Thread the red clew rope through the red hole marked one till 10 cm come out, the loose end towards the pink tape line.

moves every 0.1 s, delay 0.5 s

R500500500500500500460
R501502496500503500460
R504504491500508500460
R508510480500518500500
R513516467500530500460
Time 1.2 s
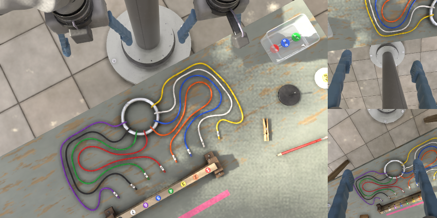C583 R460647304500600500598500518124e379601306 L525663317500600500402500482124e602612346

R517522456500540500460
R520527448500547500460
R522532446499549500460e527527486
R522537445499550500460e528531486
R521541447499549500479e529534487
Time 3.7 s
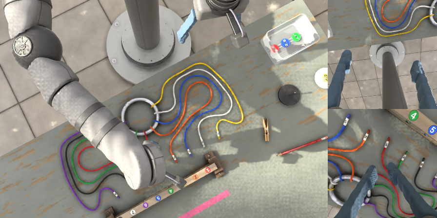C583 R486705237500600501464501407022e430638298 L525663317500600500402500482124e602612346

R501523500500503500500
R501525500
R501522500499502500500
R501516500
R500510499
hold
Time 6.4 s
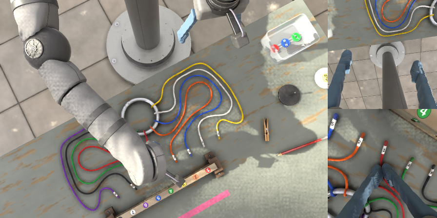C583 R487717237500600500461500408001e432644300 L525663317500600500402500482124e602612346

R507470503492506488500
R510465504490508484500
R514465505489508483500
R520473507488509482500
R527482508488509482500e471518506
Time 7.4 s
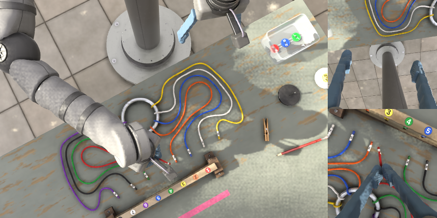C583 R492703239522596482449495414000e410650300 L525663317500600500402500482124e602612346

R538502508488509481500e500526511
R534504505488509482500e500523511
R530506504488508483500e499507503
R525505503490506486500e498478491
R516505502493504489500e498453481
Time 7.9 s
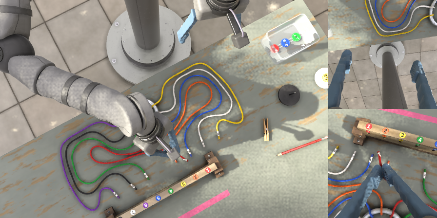C583 R508702243541583462438495422000e406658303 L525663317500600500402500482124e602612346

R506503500e498455483
Re498471490
hold
R499501500
hold
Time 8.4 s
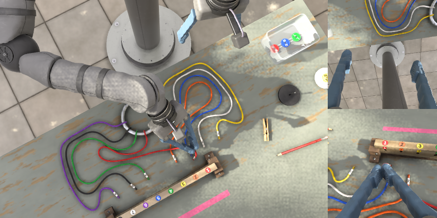C583 R520704244552566446429498430000e406661305 L525663317500600500402500482124e602612346

hold
hold
hold
hold
hold
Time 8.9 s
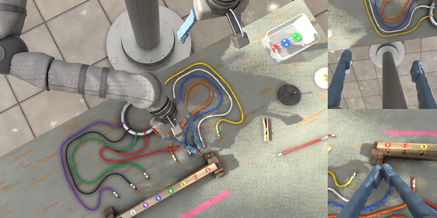C583 R521705244555562443428500431000e406650300 L525663317500600500402500482124e602612346

hold
hold
hold
R500502502502503502500
R499504505504506504500
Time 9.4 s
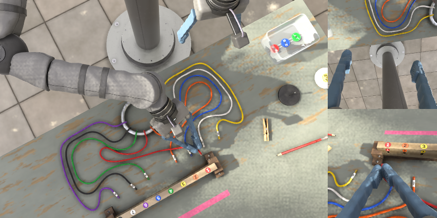C583 R521705244555562443428500431000e406650300 L525663317500600500402500482124e602612346

R499507510507510506500
R498509513510514508500
R498512514512516509500
R498513512513517509500e535480495
R498513509514517509500e537475495
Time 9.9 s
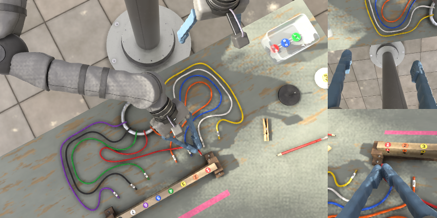C583 R521705245553563443427500432000e407649300 L525663317500600500402500482124e602612346

R498513508514517509500e539471496
R498512506515517508500e538474498
R498511505516516508500e536481501
R498508503514513506500e529489502
R499506503512510505500
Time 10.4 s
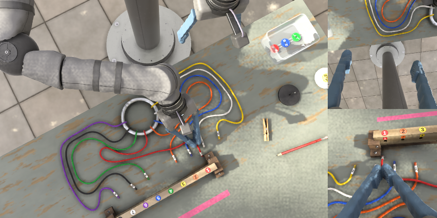C583 R521709249535575445415501447000e418643298 L525663317500600500402500482124e602612346

hold
R500502501
hold
hold
hold
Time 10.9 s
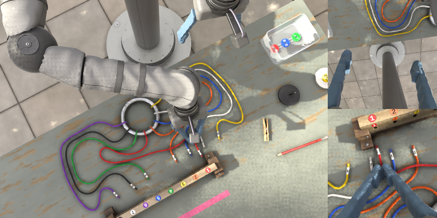C583 R520714252516588456406500467000e431636298 L525663317500600500402500482124e602612346

R500501500505501502513
R500501500510501503500
R500502500516502505500
R500502501519502505500
R499502502521503506500
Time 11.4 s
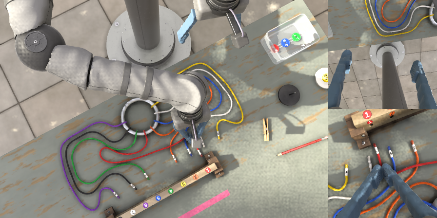C583 R520714252513590459405500470000e433636299 L525663317500600500402500482124e602612346

R499502502522503506500
R500501503520503506500
R501501502517502504500
R501500502511501503500
R500500501
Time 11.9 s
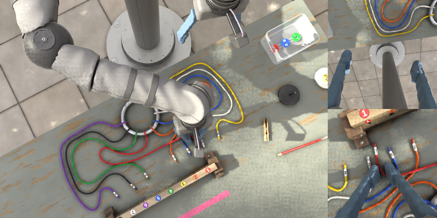C583 R519715252507597475404500472013e441636301 L525663317500600500402500482124e602612346

hold
hold
hold
hold
R500500500500495500500
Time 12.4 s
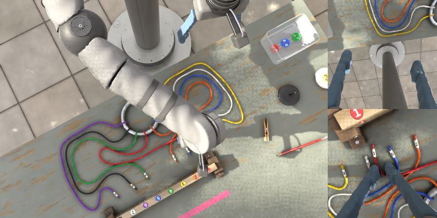C583 R519716253500600499403500475013e458636308 L525663317500600500402500482124e602612346

R499500501501489500500
R499500502501483500500
R499501503501480501500
R499501503501478501500
R499501503502478501500
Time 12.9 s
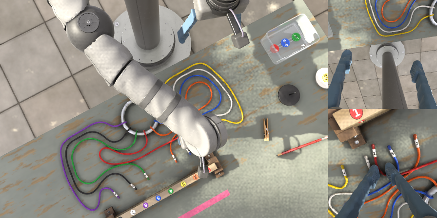C583 R519716253500600500403500475013e458636308 L525663317500600500402500482124e602612346

R499503502502482501500
R499504502501488500500
hold
hold
R500504501
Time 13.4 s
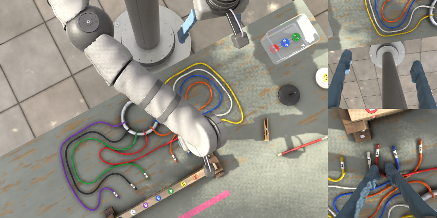C583 R519716254499600501412500452013e459636308 L525663317500600500402500482124e602612346

hold
hold
hold
R498504500
R497504500
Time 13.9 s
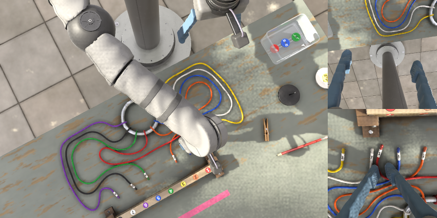C583 R519716254499600502420500441013e459636308 L525663317500600500402500482124e602612346

hold
R497504500
hold
hold
R499502500500498501500
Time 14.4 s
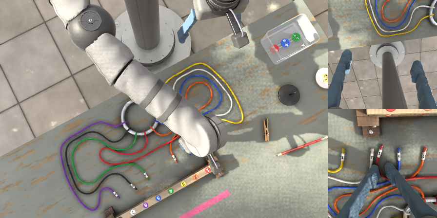C583 R519716254499600502420500440013e459636308 L525663317500600500402500482124e602612346

R501500500500496501500
R502501501500492501500
R502502502500489500500
R502502502500488500500
R502502501500489500500
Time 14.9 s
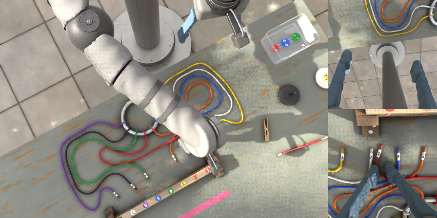C583 R519716254499600502420501440013e458636308 L525663317500600500402500482124e602612346

hold
R501502500
R500502501
hold
hold
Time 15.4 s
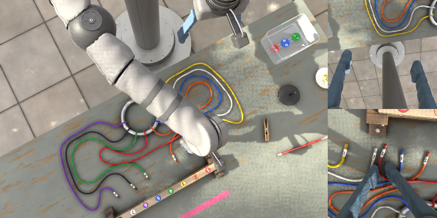C583 R519716254499600502428500431013e459636309 L525663317500600500402500482124e602612346

hold
R500502501500500500487
R500503501
hold
R500504500
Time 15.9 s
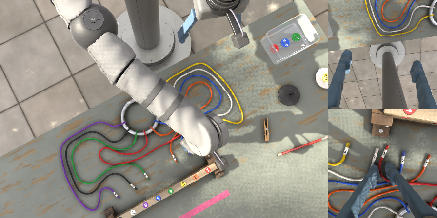C583 R520716254499600502431500428013e460636309 L525663317500600500402500482124e602612346

hold
hold
hold
hold
hold
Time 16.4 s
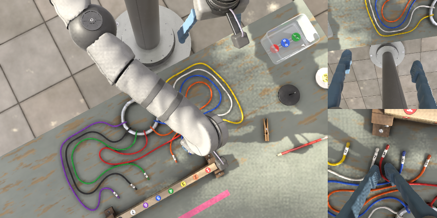C583 R520717254499600502431501428003e460636309 L525663317500600500402500482124e602612346

hold
hold
R500500498497500498500
R500496498495500496500
R500489497491500491500
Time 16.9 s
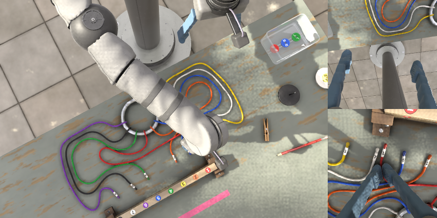C583 R520717254499600502431500428001e460636309 L525663317500600500402500482124e602612346

R500482497488500487500
R500478496485500483500
R500477495484500482500
R501480494484500481500
R502483494484500481500
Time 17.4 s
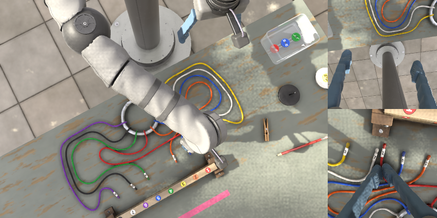C583 R520716254502600497431499428000e453635305 L525663317500600500402500482124e602612346

R502488493484500481500
R502490491483500482500
R502492491483500482500
R502492490483500482500
R502495489484500482500
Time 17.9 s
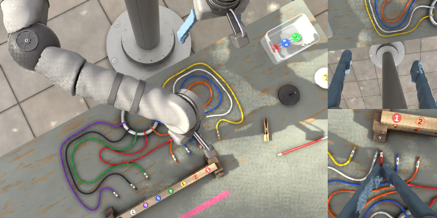C583 R520708252525594475431499428000e426634297 L525663317500600500402500482124e602612346

R503498488484500483500
R503501489487500485500
R502502491489500489500
R501502494493500493500
hold
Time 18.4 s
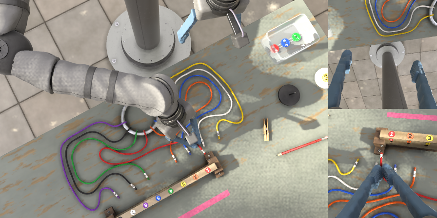C583 R520704248544578456430499428000e413640297 L525663317500600500402500482124e602612346

hold
hold
hold
hold
hold
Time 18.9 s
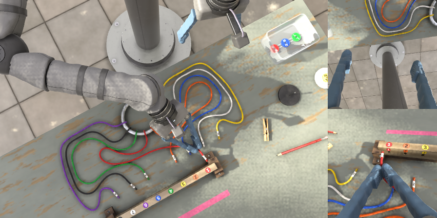C583 R521705244556562445430500428000e405651301 L525663317500600500402500482124e602612346

hold
R500504499
R499507497
R499510495
R499510495
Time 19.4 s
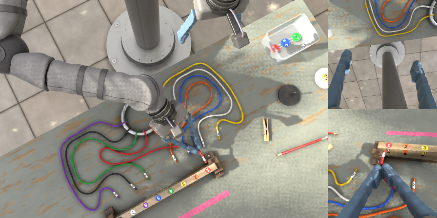C583 R521705244556561445430500428000e405652301 L525663317500600500402500482124e602612346

R500509496
R500507496
R501505495
R501503495
R503502494
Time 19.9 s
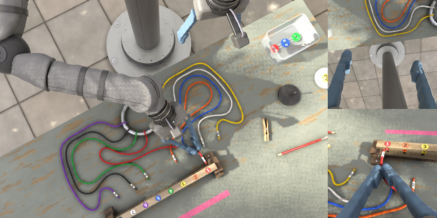C583 R521707243556562445430500428000e405654302 L525663317500600500402500482124e602612346

R503502494
R502503495503501502500
R501503497506501505500
R500503499510502510500
R500504501513502514500
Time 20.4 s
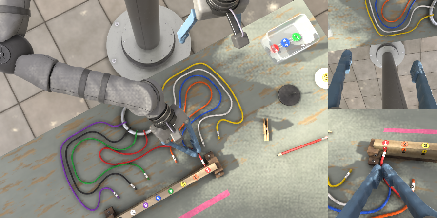C583 R521709241556562445430500428000e406655302 L525663317500600500402500482124e602612346

R500504502516503516500
R500504503517503517500
R501503502518503517500
R501502503517503516500
R501500503513502512500
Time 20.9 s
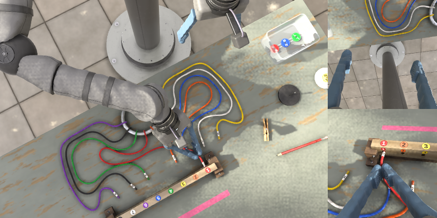C583 R522711240552569449429500429000e410652301 L525663317500600500402500482124e602612346

hold
hold
hold
hold
hold
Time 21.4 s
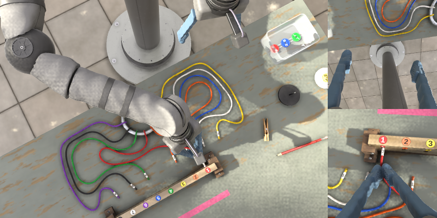C583 R522712241532588465427500432000e425641298 L525663317500600500402500482124e602612346

hold
hold
hold
hold
R501500498503501497500
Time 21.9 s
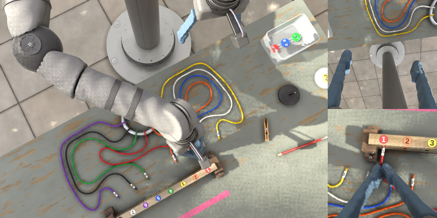C583 R522712241528591469426500433000e430638298 L525663317500600500402500482124e602612346

R503500497506503494500
R504500495510504489500
R506499493513505486500
R505498492514506483500
R505498492515506481500
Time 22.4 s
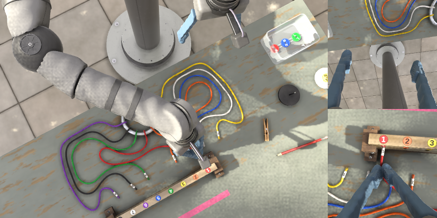C583 R522712241529591469426501433000e430638298 L525663317500600500402500482124e602612346

R505497493515505480500
R505498493515505480500
R506498492514505481500
R506498491513506482500
R506498492511506484500
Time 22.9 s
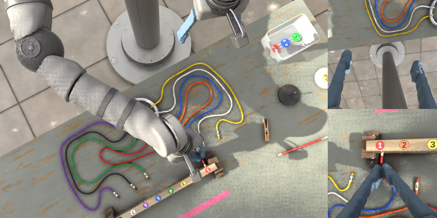C583 R524712239544588482424526440000e429644299 L525663317500600500402500482124e602612346

R504499493508506488500
R503500495505504492500
hold
R501500499
hold
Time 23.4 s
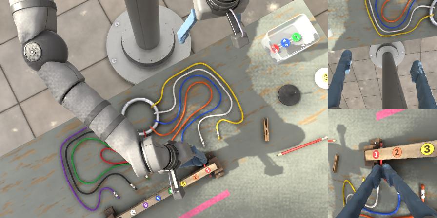C583 R526711236563578494430553452000e429650301 L525663317500600500402500482124e602612346

hold
hold
hold
hold
R500500500500500500513 L501501492500492500460
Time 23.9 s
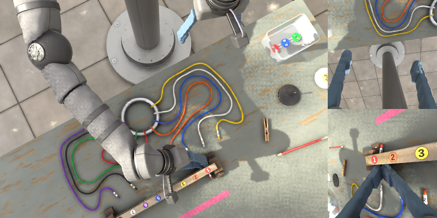C583 R527710234569572495433562459000e430652302 L525663317500600500402500482124e602612346

L501501482501481501460
L502502466501464501460
L503503453501450502500
L504503443501441501460
R500500500 L505504438501436502460e483516482
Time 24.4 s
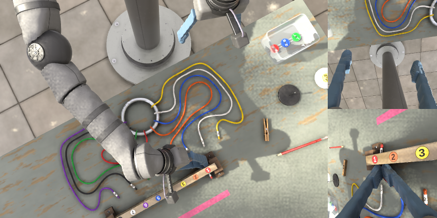C583 R527710234569572495433562459000e430652302 L525663317500600500402500480124e602612346

R497497501499500500500 L504506437501434503460e482520481
R492492503 L504509436500434505460e484525483
R480483506497502502500 L504512437499434507460e485529486
R468475507496504503500 L504515436497434509460
R456469508495506504500 L504516436496434510468
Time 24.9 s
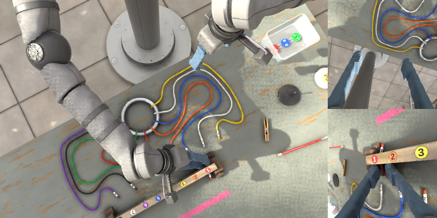C583 R527710234569572495433562459013e430652302 L526664299497600502434500425084e598616341

R448467507495506505500 L505518435494434510500
R442469505496504507500 L505520435493434510500
R438472503497502508500 L505523435491434509500e482528491
R435475502498500510500 L506527435488435507500e483517491
R433477501499498510500 L506530436486435505500e482503489
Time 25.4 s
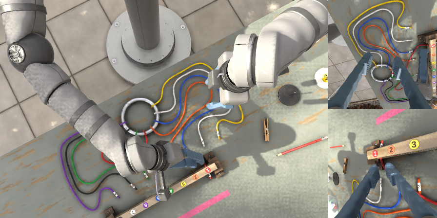C583 R519703236567574489430558459013e414651300 L528668274488599495521498402044e591627335

R433478501500497511500 L506532437486436503500e476494484
R436480501500497511500 L506534438486439502500e466488479
R446483501500498509500 L506536441488447500500e455488475
R459487501500499507500 L507538444490457499500e447490474
R476492500 L506538453494472499500e448497478
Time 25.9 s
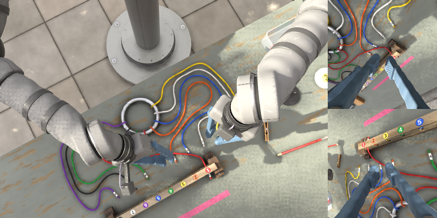C583 R494692238558579482422547458013e391642301 L530678248492596473590496457013e583635330

L505538462496485499500
R496499500 L503536475499494500500
R499500500500499501500 L501535486500498500500
L500529494501500500500
L499522498
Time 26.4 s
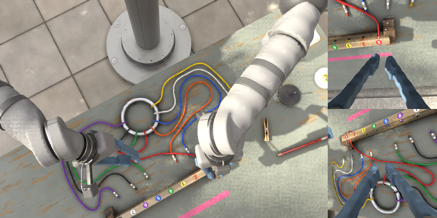C583 R474686238549585483419538456013e379633304 L532693225514592463596496527013e566631321

L500513499
hold
hold
hold
L500503500503500501500
